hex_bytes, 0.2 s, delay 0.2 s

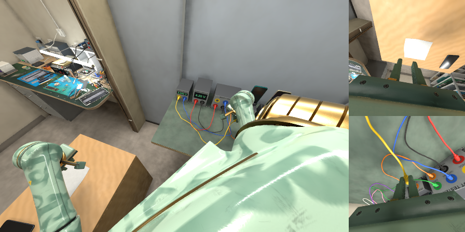R 358 538 400, 35 91 21, -51 -1 86, 10. L -458 518 147, -38 91 16, -36 1 -93, 26. Base. Head -40 52. Camera 661, 0 78 62, 100 0 0

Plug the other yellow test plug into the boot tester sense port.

7E69CF8097527FD662FFF800800800800800800C3F800800800800800
